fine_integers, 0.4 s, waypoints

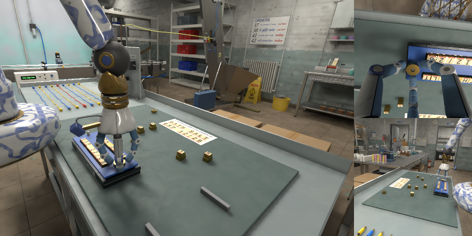R 318 -290 63, 0 0 -100, 39 92 0, 35, tips 0 -26 147, 22 13 146, -22 13 147. Base. Camera 153 -697 346, 61 71 -35, 76 -64 4
31847,-28956,6271,-6229,-30759,67,3549,0,-2556,14650,2245,1295,14636,-2215,1316,14694,0,0,0

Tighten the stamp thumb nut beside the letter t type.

31786,-28895,5960,8327,-30234,89,2411,0,-1756,14650,1545,895,14636,-1715,1016,14694,-25,39,0
